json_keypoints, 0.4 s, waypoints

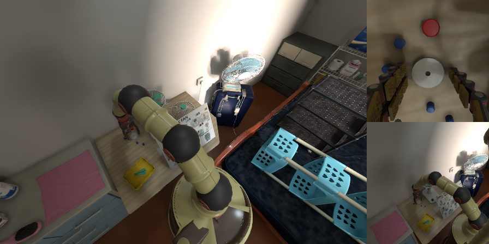R 702 91 26, 0 0 -100, -17 -99 0, 71. Base. Camera 37 147 965, 44 -37 -82, -64 -77 1
{"arm": {"points": [702.3, 91.4, 146.5, 709.6, 135.9, 26.3, 694.3, 46.5, 26.6]}, "base": [0.0, 0.0, 0.000]}

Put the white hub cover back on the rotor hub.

{"arm": {"points": [700.8, 91.4, 139.8, 705.9, 122.0, 19.7, 695.4, 60.2, 19.9]}, "base": [0.1, 0.0, 0.000]}
